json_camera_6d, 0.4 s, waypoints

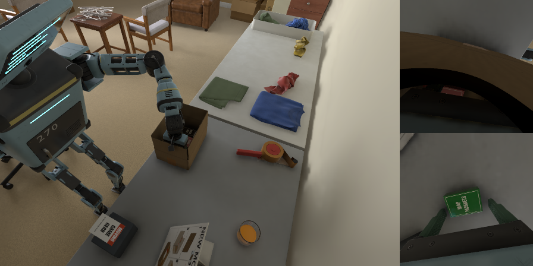R -366 573 663, -2 63 77, -67 56 -48, 97. L -119 88 1016, -3 63 77, -94 -29 20, 74. Base. Camera 905, 3 -63 -78
{"right": {"position": [-0.366, 0.573, 0.663], "rotation": [0.738, 0.531, -0.416, -0.674, 0.563, -0.478], "gripper": 0.097}, "left": {"position": [-0.119, 0.088, 1.016], "rotation": [-0.351, 0.720, -0.599, -0.936, -0.287, 0.203], "gripper": 0.074}, "base": [0.000, 0.000, 0.000]}

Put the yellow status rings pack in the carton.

{"right": {"position": [-0.367, 0.573, 0.663], "rotation": [0.738, 0.530, -0.418, -0.675, 0.563, -0.477], "gripper": 0.057}, "left": {"position": [-0.119, 0.087, 1.017], "rotation": [-0.351, 0.720, -0.599, -0.936, -0.287, 0.203], "gripper": 0.089}, "base": [0.000, 0.000, 0.000]}
